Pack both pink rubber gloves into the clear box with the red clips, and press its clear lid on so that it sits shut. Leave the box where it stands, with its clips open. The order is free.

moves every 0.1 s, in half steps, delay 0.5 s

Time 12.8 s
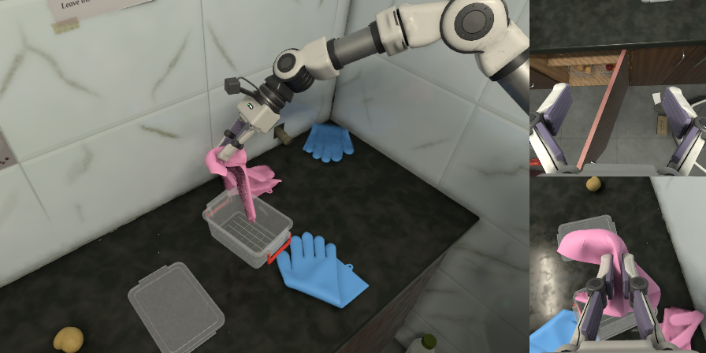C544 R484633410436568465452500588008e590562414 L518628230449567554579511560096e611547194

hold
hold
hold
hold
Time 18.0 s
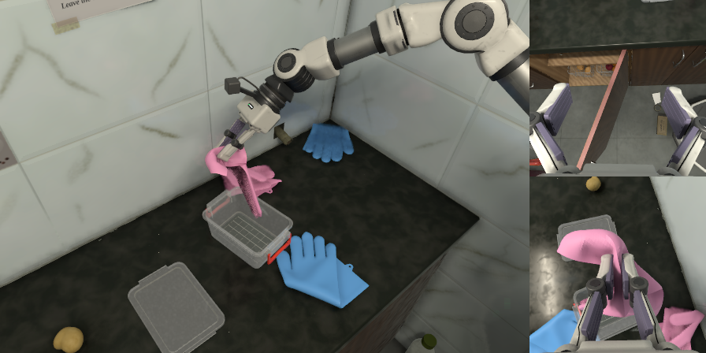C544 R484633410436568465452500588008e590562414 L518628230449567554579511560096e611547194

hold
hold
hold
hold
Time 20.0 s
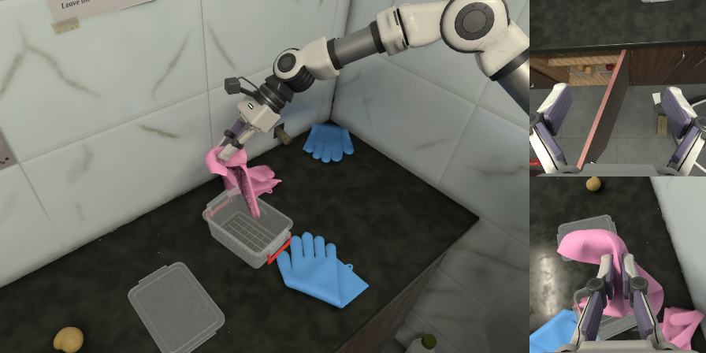C544 R484633410436568465452500588008e590562414 L518628230449567554579511560096e611547194

R501574496
R503588497498502499500
R503590500497506500500
R504580501494516500500
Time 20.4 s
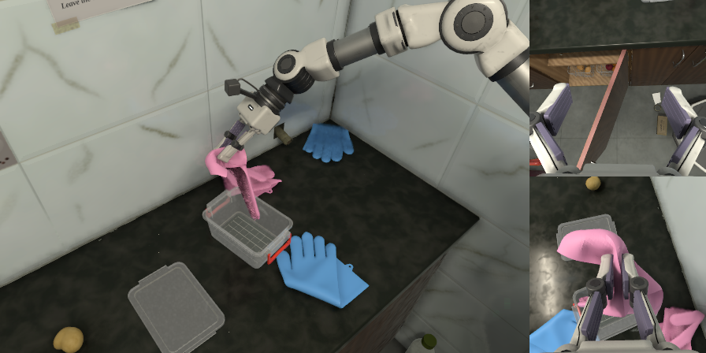C544 R484634410436568465452500588008e590562414 L518628230449567554579511560096e611547194

R507568504493524499500
R509556505495530496500
R510548506497532495500
R512546505499532492500
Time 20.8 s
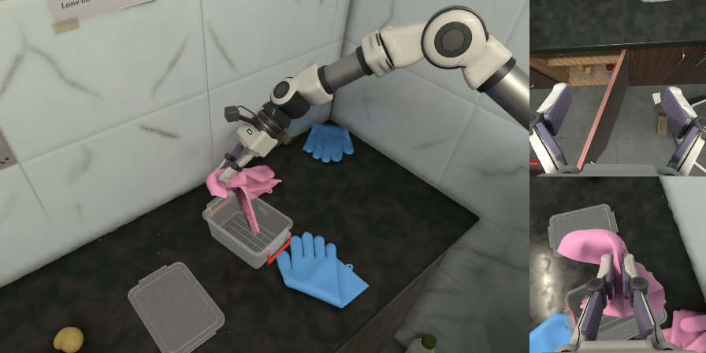C544 R484651409436568465453501588008e585569414 L517628230449567554579511560096e611547194

R512546505503530490500
R510544506506530487500
R510544506504530485500
R513540506503530484500
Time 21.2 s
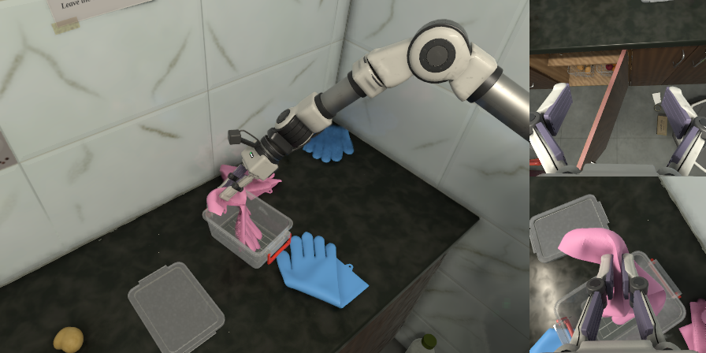C544 R485665410431568475470505595008e581575414 L518628230449567554579511560096e611547194

R513538506502530486500
R513534506500530487500
R512532507501530490500
R512532507501532490500
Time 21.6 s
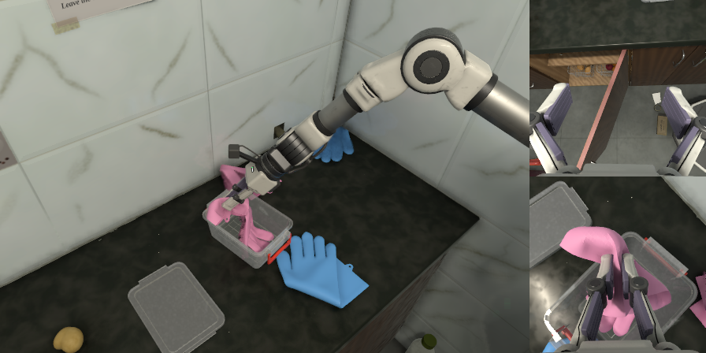C544 R486675412433574492492504600008e577577409 L518628230449567554579511560096e611547194

R512532507501532493500
R513534506502532494500
R513532506504532498500
R512532507504532501500
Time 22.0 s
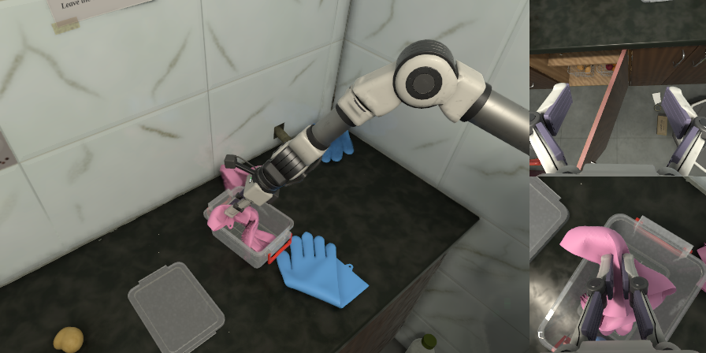C544 R487683413441580506514503599008e573580403 L518628230449567554579511560096e611547194

R511530509506532502500
R512530507505532504500
R510528506505530507500
R509522505503522505500
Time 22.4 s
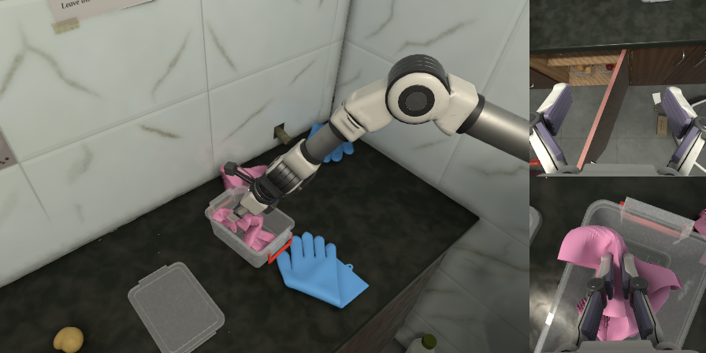C544 R489690415448583519536501593008e570585398 L518628230449567554579511560096e611547194

R507512504503514503528
R506506502502508501500
hold
hold
